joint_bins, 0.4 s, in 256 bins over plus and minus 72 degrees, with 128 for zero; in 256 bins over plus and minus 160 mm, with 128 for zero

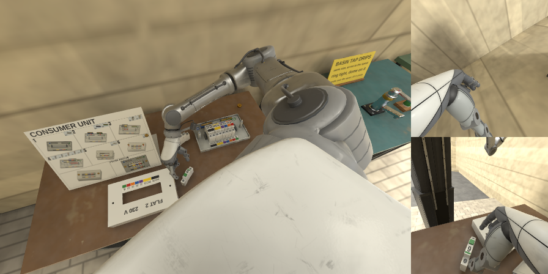R joints 46 56 -76 120 100 -58 -41, 348 -146 109, -36 -10 -93, -30 95 2, 49, tips 11 6 134, 17 96 135, 7 47 80, -11 43 71. L joints -25 53 74 123 -95 52 -87, 379 539 670, 84 -53 7, -54 -84 7, 104, tips 9 10 133, 25 -112 135, 6 -113 135, -11 -113 131. Torso joints 935. Base. Head -43 58. Camera 102 -46 759, 38 -36 -85, -69 -73 0

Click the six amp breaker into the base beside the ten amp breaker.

124 126 123 124 123 132 124 63 130 138 128 128 117 128 128 128 128 128 128 128 128 128 128 128 128 128 128 255 128 128 128 128 128 128 128 128 128 128 128 128 127 128 128 128 128 128
